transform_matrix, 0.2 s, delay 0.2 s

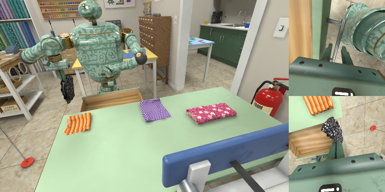R 507 -215 1008, 0 0 -100, -1 -100 0, 3. L 251 43 740, 0 0 -100, -100 -2 0, 30. Base. Camera 1382 90 1338, -84 18 -51, 23 97 -5
right matrix: 1.000 -0.006 -0.002 0.507 -0.006 -1.000 0.001 -0.215 -0.002 -0.001 -1.000 1.008; gripper: 0.003
left matrix: 0.017 -1.000 -0.003 0.251 -1.000 -0.017 -0.001 0.043 0.001 0.003 -1.000 0.740; gripper: 0.030
base: 0.000 0.000 0.000

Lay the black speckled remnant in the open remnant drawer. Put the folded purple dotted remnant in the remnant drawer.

right matrix: 1.000 0.002 -0.002 0.495 0.002 -1.000 0.001 -0.211 -0.002 -0.001 -1.000 1.005; gripper: 0.004
left matrix: 0.034 -0.999 0.031 0.262 -0.999 -0.034 0.004 0.050 -0.003 -0.031 -1.000 0.795
